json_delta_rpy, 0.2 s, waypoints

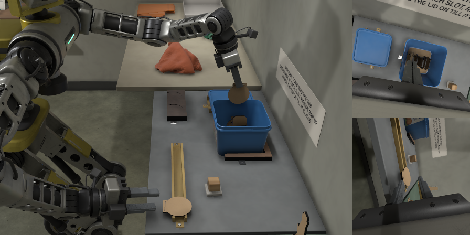R 338 -316 49, 94 27 -22, 21 6 97, 37. L 599 41 193, 35 0 -94, 0 -100 0, 1. Base. Camera 382 -999 716, 2 85 -53, 100 -2 0

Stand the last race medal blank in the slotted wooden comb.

{"right": {"position": {"x": 15.0, "y": 3.5, "z": -17.0}}, "left": {"position": {"x": 1.7, "y": -1.3, "z": -74.5}, "rotation": {"roll": 0.1, "pitch": -0.1, "yaw": 0.1}, "grip": 0.00}}
